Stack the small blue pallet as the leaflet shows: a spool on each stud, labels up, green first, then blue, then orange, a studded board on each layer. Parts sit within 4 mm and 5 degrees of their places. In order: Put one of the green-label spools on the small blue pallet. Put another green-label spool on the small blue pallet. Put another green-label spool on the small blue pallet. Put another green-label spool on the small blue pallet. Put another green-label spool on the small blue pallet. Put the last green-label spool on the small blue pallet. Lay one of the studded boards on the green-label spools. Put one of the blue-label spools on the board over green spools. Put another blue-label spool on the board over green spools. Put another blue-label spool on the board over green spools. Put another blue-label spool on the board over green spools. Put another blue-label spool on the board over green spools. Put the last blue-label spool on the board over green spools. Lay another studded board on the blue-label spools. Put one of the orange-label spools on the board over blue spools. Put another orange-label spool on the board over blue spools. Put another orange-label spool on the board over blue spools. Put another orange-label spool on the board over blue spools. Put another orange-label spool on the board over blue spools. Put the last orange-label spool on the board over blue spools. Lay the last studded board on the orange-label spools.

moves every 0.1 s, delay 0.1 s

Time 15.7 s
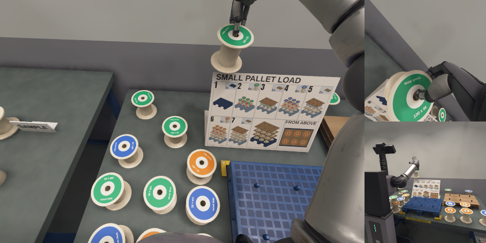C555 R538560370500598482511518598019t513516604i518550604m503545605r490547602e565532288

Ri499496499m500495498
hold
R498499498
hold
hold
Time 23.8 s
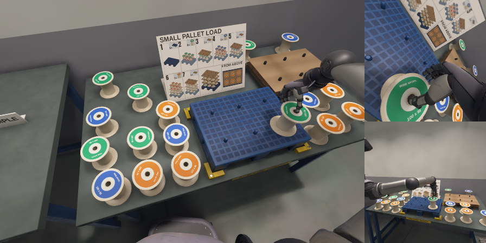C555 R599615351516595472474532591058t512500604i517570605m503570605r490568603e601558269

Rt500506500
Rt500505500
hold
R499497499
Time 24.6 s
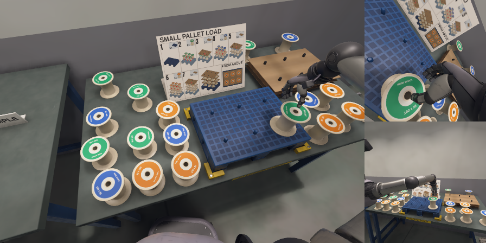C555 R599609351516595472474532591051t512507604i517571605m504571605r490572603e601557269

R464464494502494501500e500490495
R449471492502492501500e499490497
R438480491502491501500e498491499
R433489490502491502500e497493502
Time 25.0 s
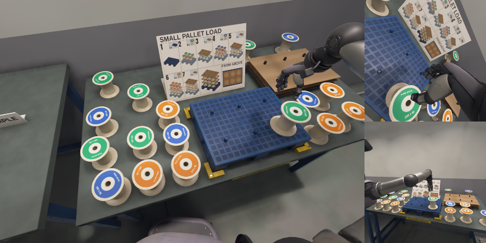C555 R586598349517595475466529590051t512507604i517571605m504571605r490572603e601553267

R432495490502491502500e495494505
R432499490502490502500
R432502490502489502500
R432505489502489503500
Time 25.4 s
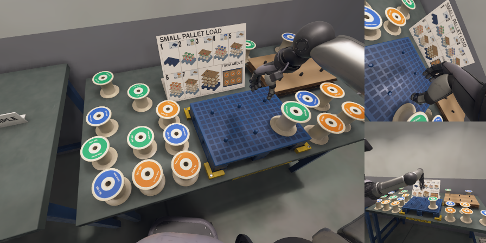C555 R562596346518596480456526586051t512507604i517571605m504571605r490572603e599550269

R432507489502489503500e486493517
R432508489502489503500e484495520
R432509489502488503500e481496522
R433510489502488503500e478496524
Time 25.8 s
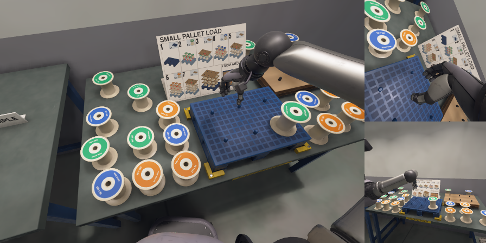C555 R537599342517597485443522579051t512507604i517571605m504571605r490572603e594547274

R433512489502488503500e474496525
R433512489502488503500e471496526
R433514489502489503500e468498526
R434514489502489503500e465499526
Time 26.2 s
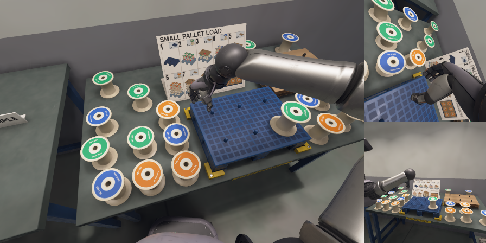C555 R513603338516598490431519570051t512507604i517571605m504571605r490572603e585545283

R434516489501489503500e462502526
R435516489501489503500e459504525
R435518489501489503500e457505523
R435518489502490504500e454509522
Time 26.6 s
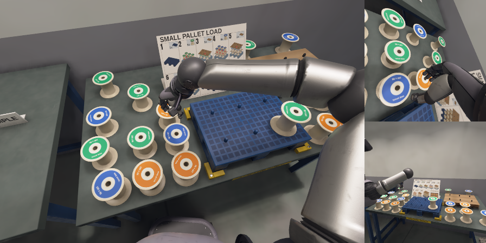C555 R490609334514599493422516560051t512507604i517571605m504571605r490572603e571545293

R435520489501491503500e452510519
R437521489501491503500e451515517
R443522490501493502500
R452521492501494502500
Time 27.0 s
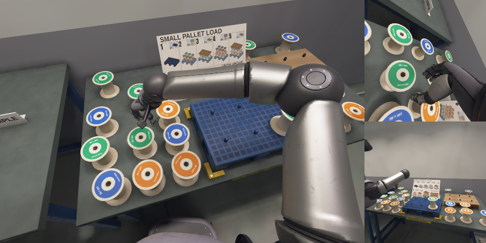C555 R467616331512599495415512551051t512507604i517571605m504571605r490572603e554549300

R468520494
R481517496
R492510498
R497504499
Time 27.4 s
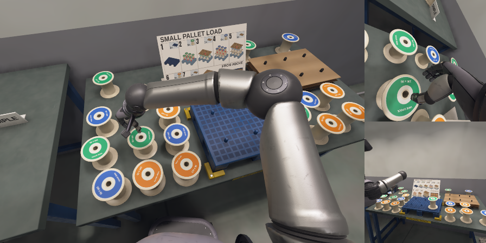C555 R456623329511599496413511547051t512507604i517571605m504571605r490572603e542554302

hold
hold
R500509500500500501500
R500518501e499512503
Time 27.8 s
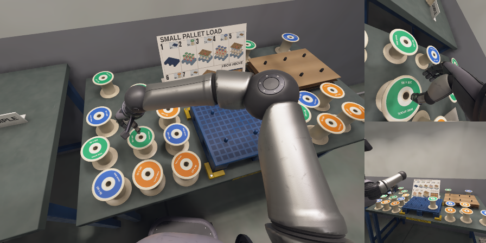C555 R456624329510599497413511548051t512507604i517571605m504571605r490572603e541554302

R500525501e499515503
R499526500e497516503
R499522499e496512502
R500517499
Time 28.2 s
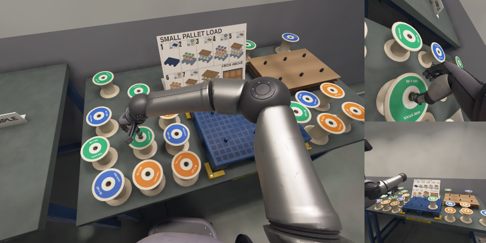C555 R456633329510599496413510548051t512507604i517571605m504571605r490572603e540559303

R500509499
hold
hold
hold
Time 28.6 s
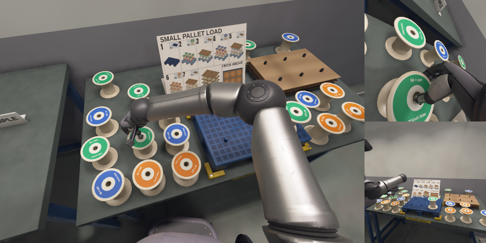C555 R456636329510599496413510548051t512508604i517571605m504571605r490572603e539561304

Rt501506500i500495500m500495500r500496500
hold
Ri500495500m500495500r500495500
Rt500499500i500495500m500495500r500495500
Ri500495500m500495500r500495500
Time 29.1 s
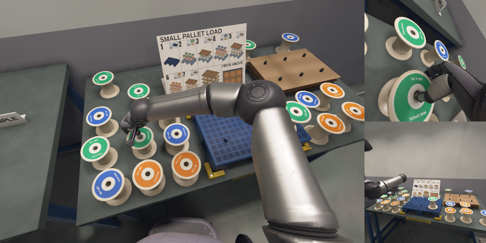C555 R456636329510599496413510548041t513512604i517565605m504566605r490567603e539561304

Ri500495500m500495500r500494499
Ri500495500m500495500r500494499
Ri500495500m500495500r500495500
Ri501495500m500495500r500496500
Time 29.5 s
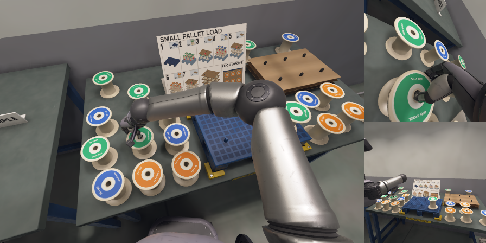C555 R456636329510599496413510548036t513511604i517559605m504559605r490560602e539561304

Ri501495500m500495500r500496500
Ri500495500m500495500r500495500
Ri500497500m500495500r500495500
Ri500501500m500495500r500495500
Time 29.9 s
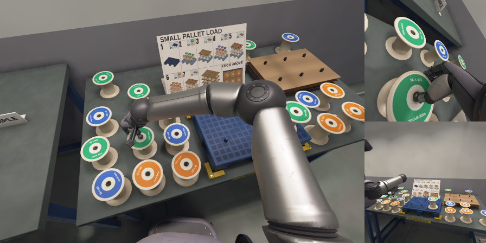C555 R456636329510599496413510548032t513510604i518554605m504553605r490555602e539561304

Rm500495500r500495500
Rm500495500r500495500
Rm500495500r500495500
Rt500505500i500499500m499500500
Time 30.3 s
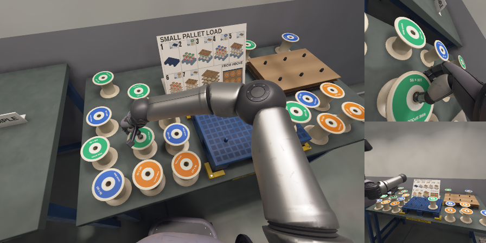C555 R456636329510599496413510548030t513509604i518555605m504548606r490549602e539561304

Rt500511500i500496499m500500499
Rt501517498i499493498m500498498
Rt501518498i499492498m500496498r500497499
R499495500t500516497m500495498
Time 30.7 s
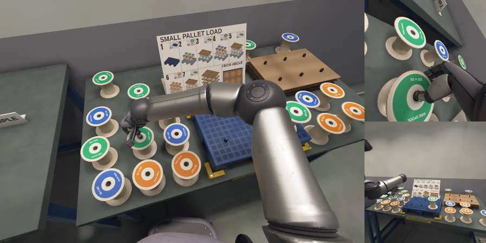C555 R456636329510599496413510548025t513513604i518553605m503548605r490547603e539561304

R499487500t500516497i500492498m500494498
R500474500r500497499
R500460500t501515498i500491498m500496499
R504449500500502500500e511477495
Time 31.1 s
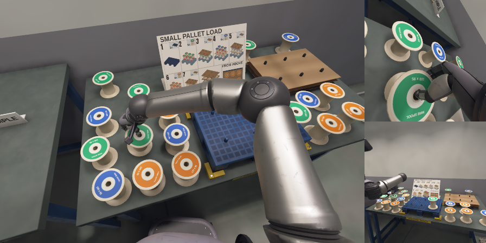C555 R456632329510599496413510548018t512517604i518550604m503545604r490545602e540558303

R510441501500505499500i500495499m501495499e515472492
R522442502499508498500e522470490
R534446504499510497500e529472488
R546456504498511497500
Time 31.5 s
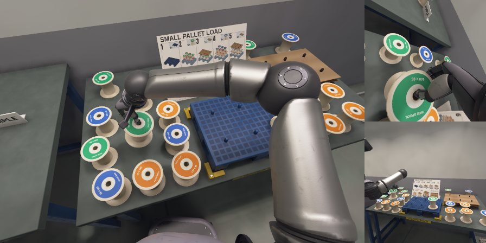C555 R461611330511599495416512553018t513516605i518549605m504545605r489544602e545549301

R554466505498511497500
R559475506498512497500
R562482506497512496500e544491481
R564488506497513496500e544496480
